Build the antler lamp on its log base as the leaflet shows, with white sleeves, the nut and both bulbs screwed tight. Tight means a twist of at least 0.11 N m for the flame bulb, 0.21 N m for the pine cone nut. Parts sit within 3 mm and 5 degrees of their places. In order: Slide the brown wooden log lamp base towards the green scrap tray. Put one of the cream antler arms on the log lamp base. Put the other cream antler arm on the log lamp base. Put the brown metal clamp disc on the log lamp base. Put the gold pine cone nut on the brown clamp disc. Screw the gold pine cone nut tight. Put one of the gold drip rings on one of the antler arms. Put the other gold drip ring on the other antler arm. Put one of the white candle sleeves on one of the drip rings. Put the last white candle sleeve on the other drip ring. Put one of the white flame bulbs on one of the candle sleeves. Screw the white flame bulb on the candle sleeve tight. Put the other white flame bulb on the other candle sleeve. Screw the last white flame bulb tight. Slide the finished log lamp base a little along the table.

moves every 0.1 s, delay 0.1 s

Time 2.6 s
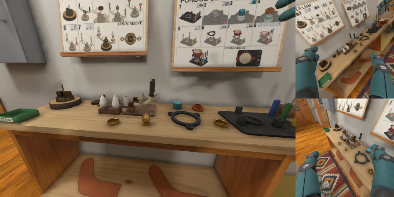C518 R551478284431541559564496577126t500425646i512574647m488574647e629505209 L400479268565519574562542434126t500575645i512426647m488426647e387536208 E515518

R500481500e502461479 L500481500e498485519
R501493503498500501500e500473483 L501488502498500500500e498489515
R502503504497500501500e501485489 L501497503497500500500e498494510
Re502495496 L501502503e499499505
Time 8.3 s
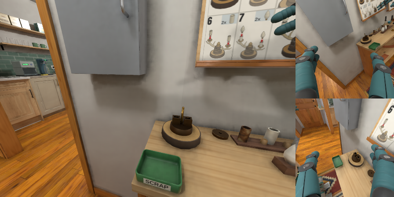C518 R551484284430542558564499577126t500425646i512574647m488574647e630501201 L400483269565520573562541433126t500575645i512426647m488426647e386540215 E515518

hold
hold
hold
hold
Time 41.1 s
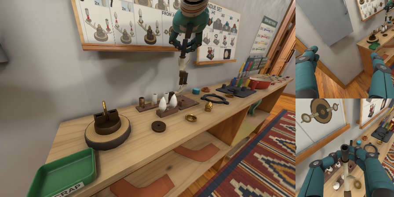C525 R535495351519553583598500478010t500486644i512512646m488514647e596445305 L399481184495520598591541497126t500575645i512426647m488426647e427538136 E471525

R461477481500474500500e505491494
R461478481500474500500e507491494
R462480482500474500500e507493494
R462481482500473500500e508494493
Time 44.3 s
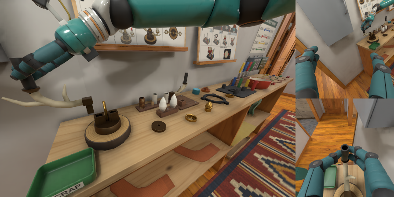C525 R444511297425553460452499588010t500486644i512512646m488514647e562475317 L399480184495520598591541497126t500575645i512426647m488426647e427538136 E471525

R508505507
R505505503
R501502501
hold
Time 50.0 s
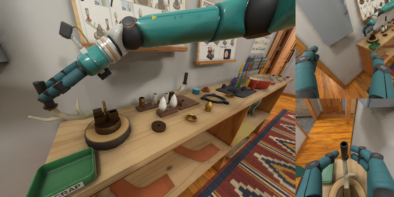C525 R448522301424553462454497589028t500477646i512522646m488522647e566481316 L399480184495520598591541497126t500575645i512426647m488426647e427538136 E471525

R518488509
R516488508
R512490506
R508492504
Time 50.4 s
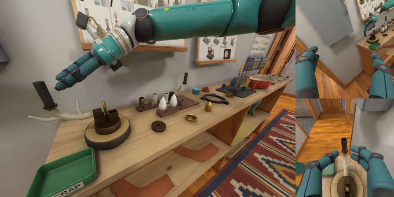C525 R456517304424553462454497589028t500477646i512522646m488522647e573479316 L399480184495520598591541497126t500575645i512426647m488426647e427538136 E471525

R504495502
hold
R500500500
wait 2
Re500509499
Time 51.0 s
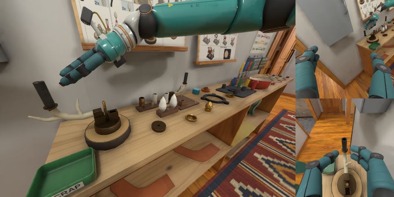C525 R457515305424553462454497589028t500477646i512522646m488522647e575478316 L399480184495520598591541497126t500575645i512426647m488426647e427538136 E471525

Re500520498
Re499526496
Re499527495
Re497527494
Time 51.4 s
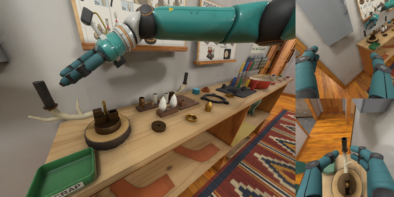C525 R457515305424553462454497589028t500477646i512522646m488522647e575485315 L399480184495520598591541497126t500575645i512426647m488426647e427538136 E471525

Re496529494
R500500500e494529493
R501501500e494526492
Re496514495
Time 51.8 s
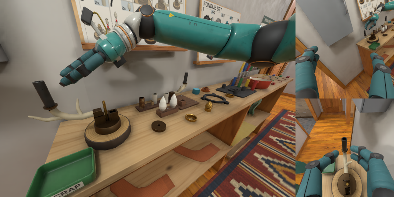C525 R457515305424553462454497589028t500477646i512522646m488522647e573500311 L399480184495520598591541497126t500575645i512426647m488426647e427538136 E471525

hold
hold
hold
R505500504500501501500t500498500i500503500m500502500
R511500509500502501500t500491500i500510500m500509500
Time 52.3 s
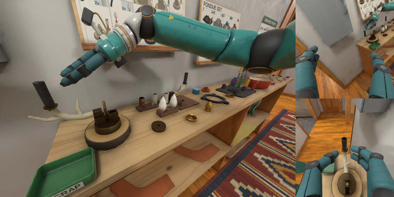C525 R457515305424553462454497589028t500477646i512522646m488522647e573501311 L399480184495520598591541497126t500575645i512426647m488426647e427538136 E471525

R522500515499504501500i500509500m500509500
R531500521498507502500
R539500528498509502500
R545500532499510502500
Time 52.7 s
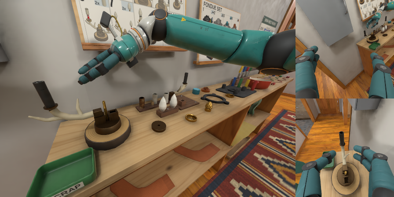C525 R466515311421551466460498592045t500469646i512530647m488530647e582502309 L399480184495520598591541497126t500575645i512426647m488426647e427538136 E471525

R547500533499511502500
R548502532499511502500
R548501532499511502500
R548501532499511501500
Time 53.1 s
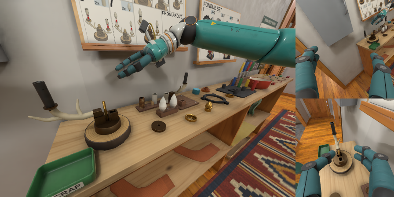C525 R486515326415548479475498597046t500468646i512531647m488531647e601500302 L399480184495520598591541497126t500575645i512426647m488426647e427538136 E471525

R549502532500511501500
R549503531500511500500
R549503531500510500500
R549502531500510499500e522489485
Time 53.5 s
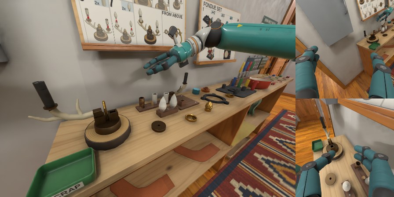C525 R508516340412546493492499600046t500468646i512531647m488531647e615498294 L399480184495520598591541497126t500575645i512426647m488426647e427538136 E471525

R549503529499510499500e520488486
R549502529500511499500
R549504530500511499500
R549504530500510499500
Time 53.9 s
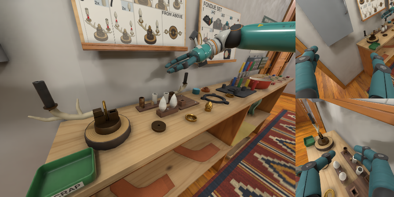C525 R532517354413548509509499600046t500468646i512531647m488531647e625493286 L399480184495520598591541497126t500575645i512426647m488426647e427538136 E471525

R549507530499510499500
R548508531499511499500
R546510532500511500500
R542513533500511500500
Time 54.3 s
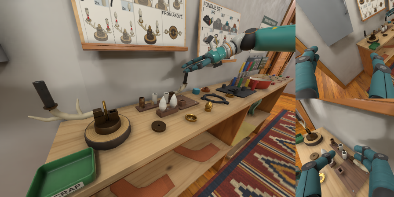C525 R551519366415549520523500597046t500468646i512531647m488531647e626493284 L399480184495520598591541497126t500575645i512426647m488426647e427538136 E471525

R534514531500509501500
R526514527500507501500
R516511520500504501500
R508508512501502501500
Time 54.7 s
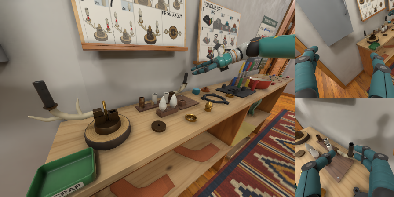C525 R567526380418547531536500593046t500468646i512531647m488531647e622497288 L399480184495520598591541497126t500575645i512426647m488426647e427538136 E471525

R504504506
R501501502500501500500
hold
hold
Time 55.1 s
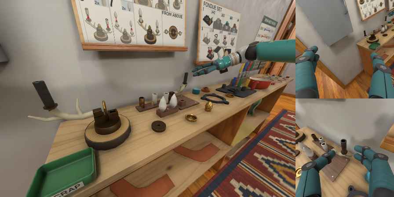C525 R569527383418546533537500593046t500468646i512531647m488531647e620497289 L399480184495520598591541497126t500575645i512426647m488426647e427538136 E471525

R496502500t500505500i500496500m500496500
R492504502i500495500m500495500
R487507504500500499500t500505500i500495500m500495500
R484509505t500506500i500495500m500495500
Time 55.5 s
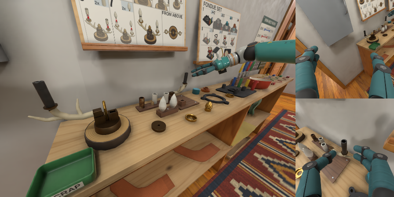C525 R567528383418547533537500593040t500471646i512529647m488529647e620498289 L399480184495520598591541497126t500575645i512426647m488426647e427538136 E471525

R483509505t500505500i500495500m500495500
R486508504t500501500i500499500m500499500
R491505503t500506498i500495499m500495499
R495503502t500501500i500498500m500498500
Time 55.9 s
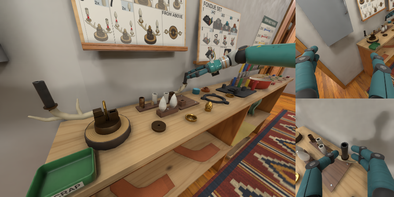C525 R560532385418547533537500593030t500476646i512524646m488524647e616500292 L399480184495520598591541497126t500575645i512426647m488426647e427538136 E471525

Rt500505498i500496499m500496499
R499501500t500509497i500494498m500493498
Rt500499500i500500501m500500501
Rt500496502i500502501m500502501
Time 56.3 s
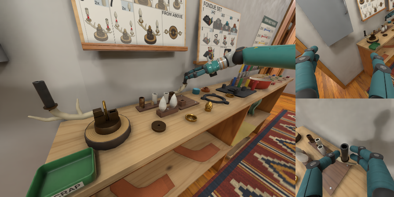C525 R559533386418547533537500593017t500484643i512518645m488518645e615501292 L399480184495520598591541497126t500575645i512426647m488426647e427538136 E471525

Rt500499502i500499501m500499501
Ri500496500m500495500
Rt500504500m500495500
Rt500504500i500496500m500495500
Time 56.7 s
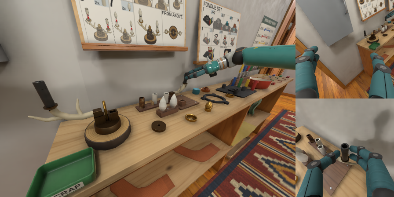C525 R559533386418547533537500593020t500481645i512518646m488518647e615501292 L399480184495520598591541497126t500575645i512426647m488426647e427538136 E471525

Rt500504500i500496500m500495500
Rt500504500i500495500m500495500
Rt500505498i500496498m500496498
Rt500515493i500489495m500489495
Rt500524487i500482491m500482491
Rt500525486i500480491m500480491
R500499500t500525486
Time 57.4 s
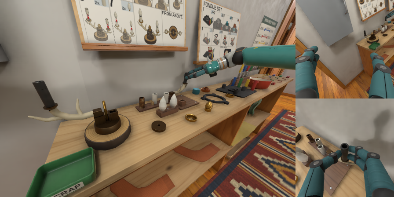C525 R559533386418547533537500593010t500486644i512514646m488513646e615501292 L399480184495520598591541497126t500575645i512426647m488426647e427538136 E471525

Rt500524487
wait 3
R500497500
R500493500500500501500
R500487500500500502500
R500481499501500502500
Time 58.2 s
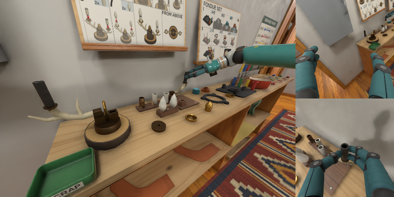C525 R559530386418547533537500593010t500486644i512514646m488513646e616500292 L399480184495520598591541497126t500575645i512426647m488426647e427538136 E471525

R499475498501501502500
R497471496501501502500
R490475489500500502500
R483481481
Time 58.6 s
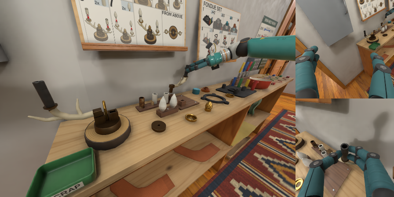C525 R558520384417544534538500592010t500486644i512514646m488513646e620496290 L399480184495520598591541497126t500575645i512426647m488426647e427538136 E471525

R477489475e517490486
R472492472
R466495468
R461497466500499500500
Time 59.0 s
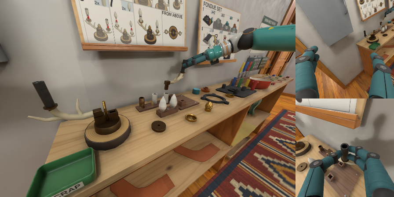C525 R547515373417544534538500592010t500486644i512514646m488513646e627491285 L399480184495520598591541497126t500575645i512426647m488426647e427538136 E471525

R455498465
R451498464500498500500
R448497463
R449497464500498501500
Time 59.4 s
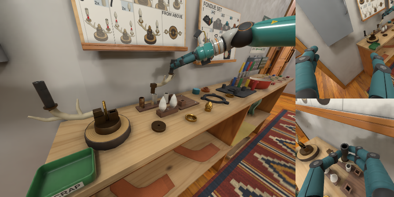C525 R529514360416544533537500593010t500486644i512514646m488513646e628487285 L399480184495520598591541497126t500575645i512426647m488426647e427538136 E471525

R454495464
R460494463
R469493463499499500500
R476493462
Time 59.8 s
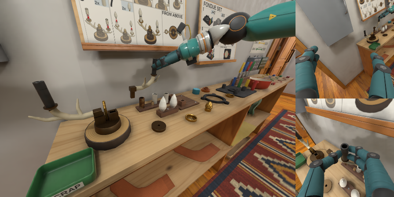C525 R509512344415543532535500594010t500486644i512514646m488513646e624477290 L399480184495520598591541497126t500575645i512426647m488426647e427538136 E471525

R485493470500501500500
R492494481
R497497491500501501500
R499499497
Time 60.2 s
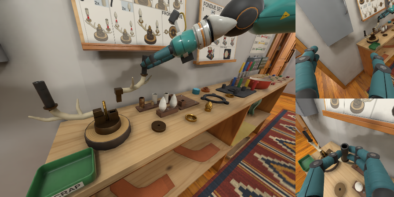C525 R502509331416543532535500594010t500486644i512514646m488513646e623480291 L399480184495520598591541497126t500575645i512426647m488426647e427538136 E471525

hold
hold
R498501498499500499500
R495501496499500498500
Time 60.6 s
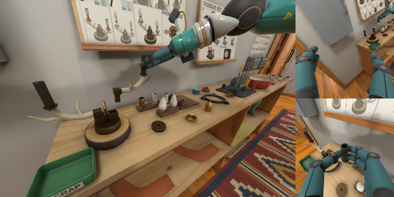C525 R501509330416543532535500594010t500486644i512514646m488513646e622482291 L399480184495520598591541497126t500575645i512426647m488426647e427538136 E471525

R492503494500500498500
R490504492500500497500
R490505491499500497500
R492504492499500497500
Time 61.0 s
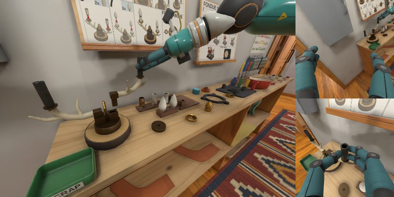C525 R498511328417547532535499594010t500486644i512514646m488513646e620485293 L399480184495520598591541497126t500575645i512426647m488426647e427538136 E471525

R495504496
R498503498
R500502500
R500501500
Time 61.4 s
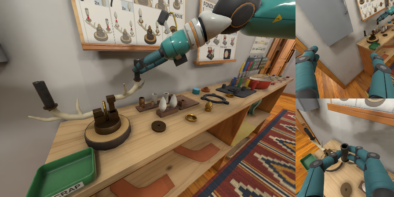C525 R496512326418548531535499594010t500486644i512514646m488513646e617488295 L399480184495520598591541497126t500575645i512426647m488426647e427538136 E471525

hold
hold
hold
R500501499
R500503499
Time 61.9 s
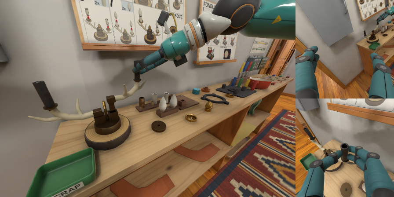C525 R496513326418548531535499594010t500486644i512514646m488513646e617488295 L399480184495520598591541497126t500575645i512426647m488426647e427538136 E471525

R500504500
R500505500
R500505500
R500505500
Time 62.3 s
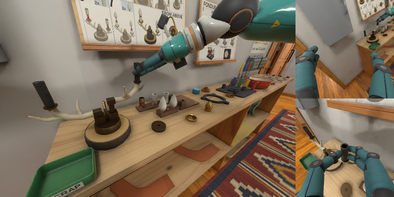C525 R496515326418548531535499594010t500486644i512514646m488513646e617490295 L399480184495520598591541497126t500575645i512426647m488426647e427538136 E471525

R500505500
R500505500
R500505500
R500505500
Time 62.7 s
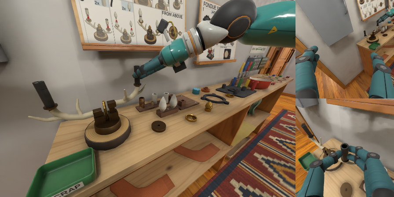C525 R496517326418548531535499594010t500486644i512514646m488513646e617491294 L399480184495520598591541497126t500575645i512426647m488426647e427538136 E471525

R500505500
R500505500
R500505500
R500505500
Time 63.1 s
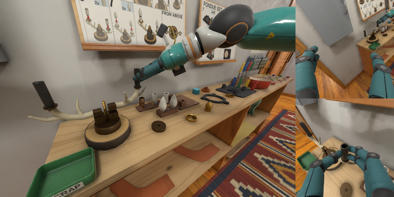C525 R496519326418548531535499594010t500486644i512514646m488513646e617493294 L399480184495520598591541497126t500575645i512426647m488426647e427538136 E471525

R500505500
R500505500
R500504500
R500504500
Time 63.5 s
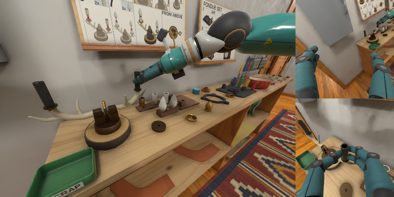C525 R496521326418548531535499594010t500486644i512514646m488513646e617494294 L399480184495520598591541497126t500575645i512426647m488426647e427538136 E471525

hold
R500500500t500523488i500479491m500480491
hold
hold
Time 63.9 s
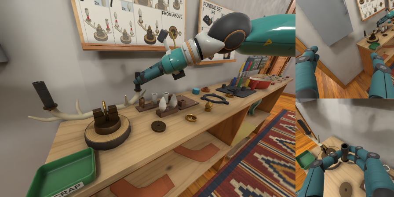C525 R496521326418548531535499594010t500486644i512514646m488513646e617494293 L399480184495520598591541496126t500575645i512426647m488426647e427538136 E471525

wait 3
R499500500t500521490i500481492m500482492
Rt500510496i500491497m500492497
Rt500499500i500501500m500501500
Rt500498500i500502500m500502500
Rt500497500i500503500m500502500
Rt500497500i500503500m500503500
Rt500495500i500505500m500506500
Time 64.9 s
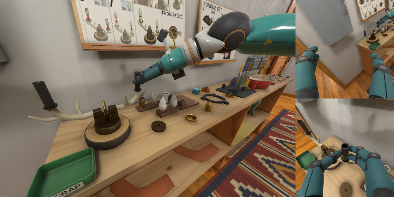C525 R496521326418548531535499594015t500484645i512517647m488515646e617494293 L399480184495520598591541497126t500575645i512426647m488426647e427538136 E471525

Rt500495500i500504500m500507500
Rt500496501
Rm500502500
hold
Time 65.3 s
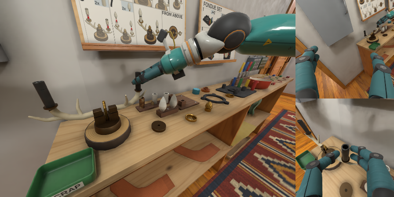C525 R496521326418548531535499594027t500477646i512522647m488522646e617494293 L399480184495520598591541497126t500575645i512426647m488426647e427538136 E471525

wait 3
R502499499t500494500i500506500m500506500
R505499497t500485500i500514500m500514500
R511498495499499498500t500479500i500521500m500521500
R516498493498498495500
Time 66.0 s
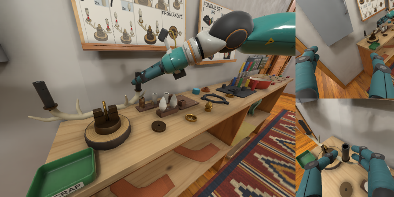C525 R497521326418548531535499594038t500472646i512527647m488527646e618493293 L399480184495520598591541497126t500575645i512426647m488426647e427538136 E471525

R519503488497496487500m500510500
R520512483495493480500
R517519483495491477500
R513524486495489476500
